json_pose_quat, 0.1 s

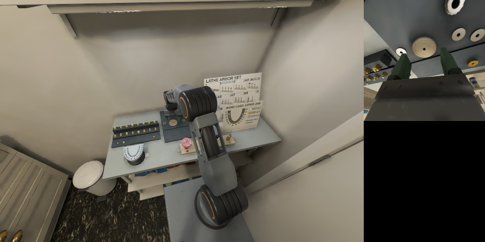R 577 71 57, 0 0 -100, -19 -98 0, 68. Base. Camera 17 148 664, 65 -16 -75, -24 -97 0
{"arm": {"position": [0.577, 0.071, 0.057], "rotation": [0.002, 0.995, -0.096, -0.001], "gripper": 0.068}, "base": [0.000, 0.000, 0.000]}

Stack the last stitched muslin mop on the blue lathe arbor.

{"arm": {"position": [0.578, 0.072, 0.052], "rotation": [0.001, 0.995, -0.098, -0.001]}}
